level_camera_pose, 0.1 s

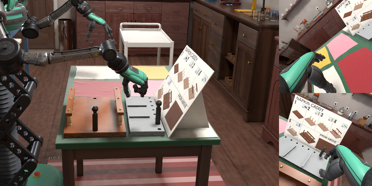R 0 489 1323, -3 96 27, 99 0 12, 23, tips 15 20 124, 15 74 126, 6 44 75, -10 40 65, -22 39 59. L -199 414 1935, 0 100 0, -99 0 -12, 96, tips 15 12 123, 21 -106 124, 4 -106 125, -13 -107 122, -28 -104 102. Base. Camera 1406, 1 34 94, 100 -3 0
R500622581497596527599500512023t500500500i500500500m500500500r500500500l500500500 L450604734500600500401500488096t500500500i500500500m500500500r500500500l500500500 B500500500

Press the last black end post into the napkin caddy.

R509623584497596528599500511023t501500500i500500499l501500500
